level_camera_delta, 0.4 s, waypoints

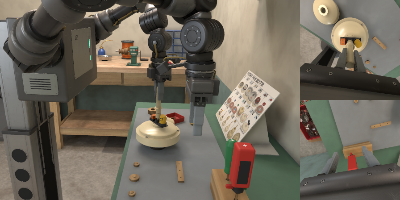R 114 251 573, 0 100 0, 4 0 100, 64. L 40 304 957, 0 100 0, 39 0 -92, 18. Base. Camera 539, 1 32 95, 100 -2 0

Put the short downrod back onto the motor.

R500500500500499500500 L500501500500606500490 B500500500
